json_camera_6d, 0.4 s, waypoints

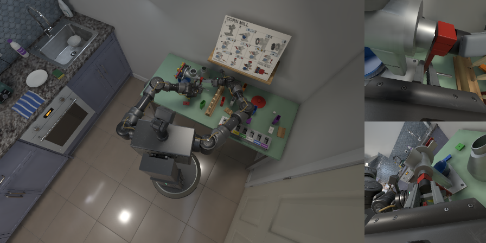R 186 -340 1560, -92 -15 37, 40 -42 81, 29. L 157 -318 1639, 42 -46 78, 88 42 -22, 9. Base. Camera 1489, -5 -38 -92
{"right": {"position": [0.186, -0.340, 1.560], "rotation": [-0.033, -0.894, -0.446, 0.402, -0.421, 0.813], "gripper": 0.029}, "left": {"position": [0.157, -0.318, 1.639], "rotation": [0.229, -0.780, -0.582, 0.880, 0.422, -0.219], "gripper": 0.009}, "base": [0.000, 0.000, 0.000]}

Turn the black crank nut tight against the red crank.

{"right": {"position": [0.186, -0.339, 1.561], "rotation": [0.010, -0.939, -0.345, 0.369, -0.317, 0.874], "gripper": 0.040}, "left": {"position": [0.151, -0.313, 1.629], "rotation": [0.224, -0.778, -0.587, 0.879, 0.422, -0.223], "gripper": 0.028}, "base": [0.000, 0.000, 0.000]}
